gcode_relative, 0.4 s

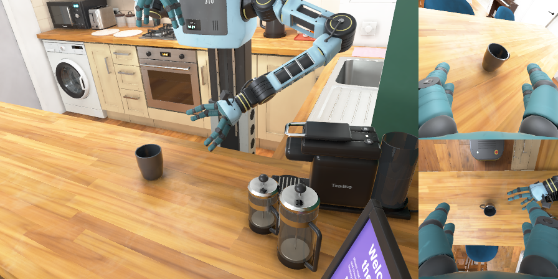R 412 16 1386, 0 0 -100, 0 100 0, 112, tips 19 -66 131, 19 66 131, -19 66 131, -19 -66 131. L 496 172 1090, 61 -67 -42, -57 -74 36, 112, tips 19 66 131, 19 -66 131, -19 -66 131, -19 66 131. Camera 1243 626 1574, -74 -43 -51, -46 89 -8

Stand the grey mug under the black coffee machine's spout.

T2 G91 G1 X0.8 Y-51.5 Z-46.9 A7.6 B-16.5 C-3.5 S111.7
